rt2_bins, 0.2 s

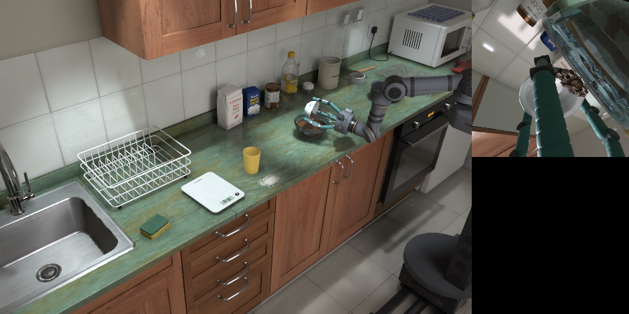R 670 444 1039, 94 32 13, 12 4 -99, 104. Base. Camera -535 1920 2041, 63 -53 -56, -64 -77 0

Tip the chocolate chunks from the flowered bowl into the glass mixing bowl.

0 124 127 130 131 120 125 76 128 128 128
